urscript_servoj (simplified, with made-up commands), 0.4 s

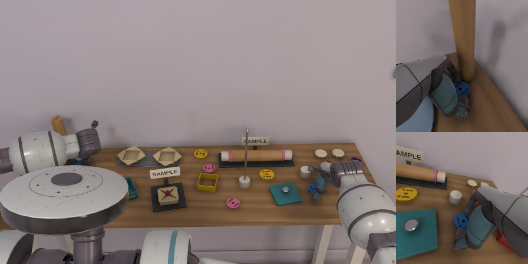R joints -46 79 81 104 84 -48 30, 628 -663 4, 11 24 -96, 94 -34 2, 27, tips 25 25 134, 25 91 135, 9 54 87. L joints 126 47 -94 112 50 -111 157, 787 277 3, 43 1 -90, 1 -100 -1, 27, tips 25 -25 134, 25 -91 135, 9 -55 87. Torso joints 274. Camera -388 -297 1015, 81 5 -59, 3 -100 -3
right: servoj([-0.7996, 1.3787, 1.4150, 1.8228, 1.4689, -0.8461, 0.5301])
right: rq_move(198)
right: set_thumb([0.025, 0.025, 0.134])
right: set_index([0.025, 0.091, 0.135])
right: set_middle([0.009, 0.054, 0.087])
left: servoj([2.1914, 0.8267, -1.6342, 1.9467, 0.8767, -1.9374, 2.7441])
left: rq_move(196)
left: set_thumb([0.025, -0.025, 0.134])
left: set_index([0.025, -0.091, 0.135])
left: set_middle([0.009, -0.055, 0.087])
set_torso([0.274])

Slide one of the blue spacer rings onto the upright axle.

right: servoj([-0.7662, 1.3796, 1.4457, 1.8224, 1.4836, -0.9108, 0.5237])
right: rq_move(229)
right: set_thumb([0.025, 0.037, 0.131])
right: set_index([0.027, 0.079, 0.132])
right: set_middle([0.009, 0.054, 0.085])
left: servoj([2.2143, 0.8298, -1.6032, 1.9501, 0.8996, -1.9652, 2.7194])
left: rq_move(228)
left: set_thumb([0.025, -0.035, 0.131])
left: set_index([0.027, -0.080, 0.131])
left: set_middle([0.009, -0.055, 0.086])
